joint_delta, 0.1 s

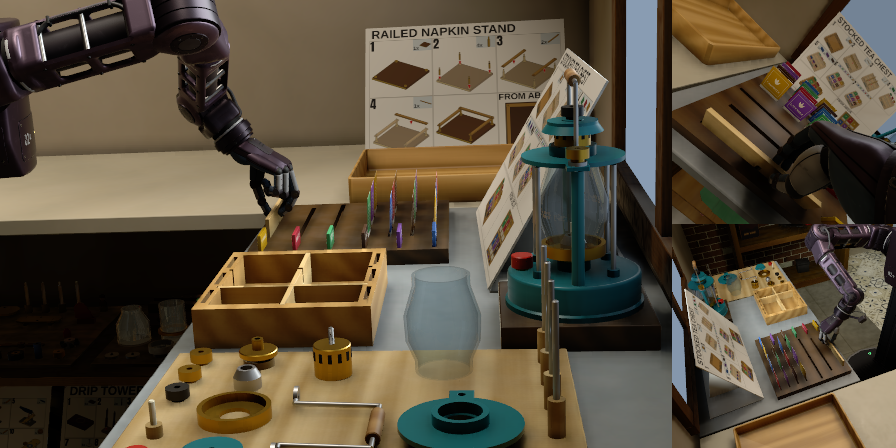R joints 107 12 -124 112 58 -73 123, 481 9 870, 0 0 -100, 98 -21 0, 9, tips 13 28 104, 20 49 106, 5 51 105, -8 34 55, -18 33 50. Torso joints 606. Base. Camera 402 -1701 1263, 10 97 -24, 99 -12 -6

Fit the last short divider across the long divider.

R494500497498492501502492t500504500i500494500m500496500r500500500l500500500 B500500500
